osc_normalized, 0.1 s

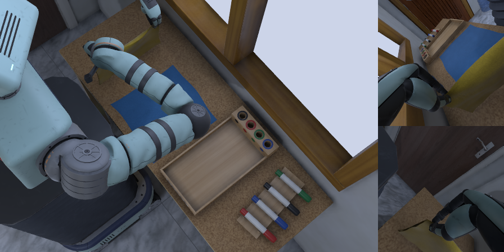R 269 123 152, 0 1 -100, 1 100 1, 0, tips 13 29 104, 15 41 104, 5 38 52. L 483 121 153, 0 0 -100, 0 100 0, 0, tips 13 -34 103, 14 -46 105, 5 -38 53. Base. Camera 99 -544 1352, 21 26 -94, 78 -62 0

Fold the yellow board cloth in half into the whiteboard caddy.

[0.000, -0.008, -0.001, 0.000, 0.000, 0.000, 1.00, 0.000, 0.000, 0.000, 0.000, 0.000, 0.000, 0.000, 0.000, 0.000, -0.002, -0.007, 0.002, 0.000, 0.000, 0.000, 1.00, 0.000, 0.000, 0.000, 0.000, 0.000, 0.000, 0.000, 0.000, 0.000, 0.000, 0.000, 0.000]
